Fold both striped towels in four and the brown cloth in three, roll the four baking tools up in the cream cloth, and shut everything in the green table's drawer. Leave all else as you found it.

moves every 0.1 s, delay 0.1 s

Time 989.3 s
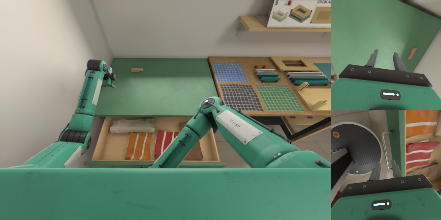C555 R488681274499597525501475597032e554605322 L418651411501591542501458591045e410628298 E500555

R493486515497499508500
R491485520497498509500
R489484524497497511500
R488488527496497512500
R488493529496498513500e532485507
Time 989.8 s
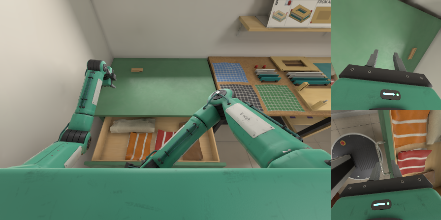C555 R484675282485597520501480598032e563599326 L418651411501591542501458591045e410628298 E500555

R489498531497498513500e531488504
R489500531497498513500e529493501
R490502530497499512500e527496499
R491504530498499512500e523497498
R491505530498499512500
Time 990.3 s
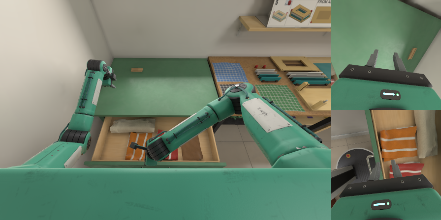C555 R477674298463592513501487599032e578594328 L418651411501591542501458591045e410628298 E500555

R491505530498499512500
R491506530497499512500
R491508529497499512500
R491509529497499513500
R491511527498498514500
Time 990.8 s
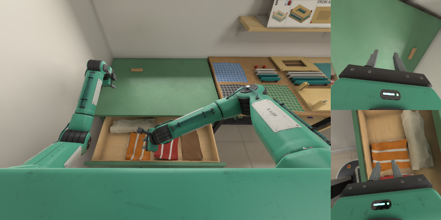C555 R472678315444582508502492600032e586595326 L418651411501591542501458591045e410628298 E500555

R492515524498499514500
R493521520497499513500
R495525516497500512500
R495525513498500510500
R497524508499500508500
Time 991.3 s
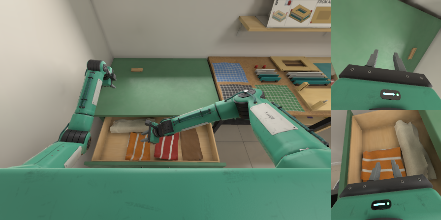C555 R467687328426567503501497600032e586599324 L418651411501591542501458591045e410628298 E500555

R497521507499500507500
R498517504499500505500
R499511502500500504500
R500505500500500502500
R501501499
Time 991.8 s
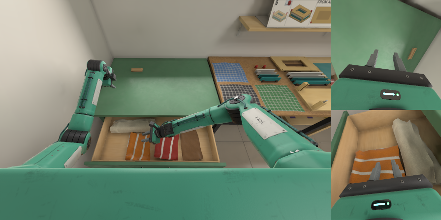C555 R466698331418558501501500600032e581605322 L418651411501591542501458591045e410628298 E500555

hold
hold
R501495498500500499497
R502490497501500498500
R503484496501500496500
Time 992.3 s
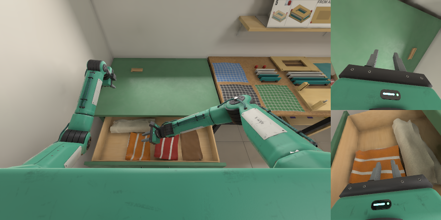C555 R466697331419558501501500600029e581605322 L418651411501591542501458591045e410628298 E500555

R504480494502500495500
R505476492502501493500
R505474489502501491500
R507475486503500490500
R508477481503500488500e504486506
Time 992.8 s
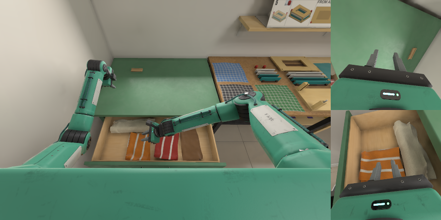C555 R468685327428570504501495600029e588599324 L418651411501591542501458591045e410628298 E500555

R509482477503501487500e500490505
R509486474503502486500e496493505
R510489472503502487500e493495504
R509490471503501488500
R510491470503501488500
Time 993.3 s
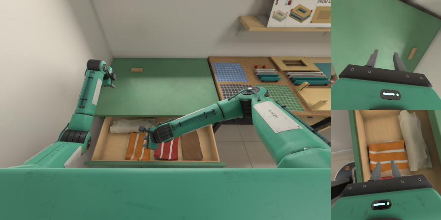C555 R473678315445583510503490599029e588596325 L418651411501591542501458591045e410628298 E500555

R509493469503501488500
R509494469503501489500
R510495469503501489500
R510496470503502489500e478501503
R510497469502502488500
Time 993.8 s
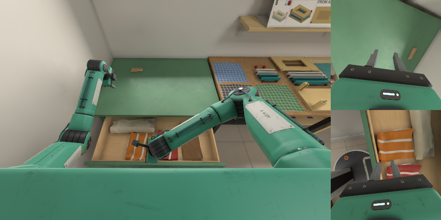C555 R478674299463592516502484599029e580597326 L418651411501591542501458591045e410628298 E500555

R511499469502502488500
R512501469503502488500
R512504471503501489500
R512508471503501491500
R512512472502502491500e479514492
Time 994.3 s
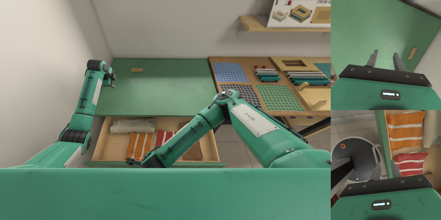C555 R484675284484596521501478598029e567601326 L418651411501591542501458591045e410628298 E500555

R512515474502502491500e478515490
R510520480503502491500e479516489
R507525486503502491500
R504527496501502494500
R502529503
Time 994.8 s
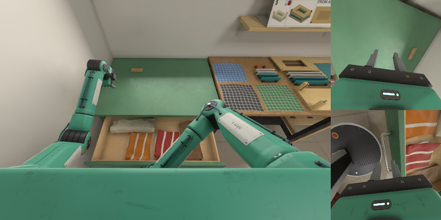C555 R488686274500597526501474597029e556610320 L418651411501591542501458591045e410628298 E500555

R502530508500500500500
R502530508e503506496
R501526507
R500521505
R501516503e505508494
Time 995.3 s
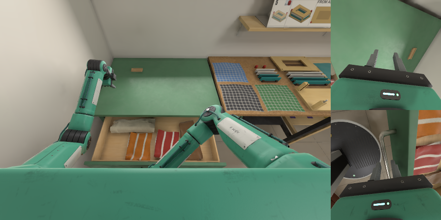C555 R488701278501597526501474597029e556614317 L418651411501591542501458591045e410628298 E500555

R501511502e507509494
R501506501e506506496
hold
hold
hold
R501499499500500500497
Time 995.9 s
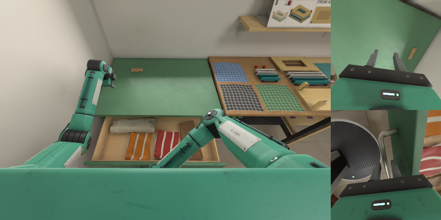C555 R489706279500597526501474597029e558618314 L418651411501591542501458591045e410628298 E500555

hold
R501499500500500500497
hold
R500499499500500500497
hold
